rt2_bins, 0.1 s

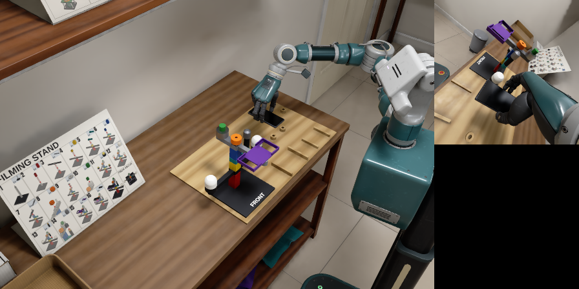R 498 -199 194, 1 1 -100, 17 98 1, 54, tips 15 9 124, 24 78 126, 6 78 125, -10 42 56, -22 42 51. Base. Camera 53 933 1179, 36 -63 -69, -87 -50 1

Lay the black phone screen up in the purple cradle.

0 124 138 145 127 129 108 150 128 128 128 128 128 128 128 128 128 128 128 128 128 128 128 128 128 128
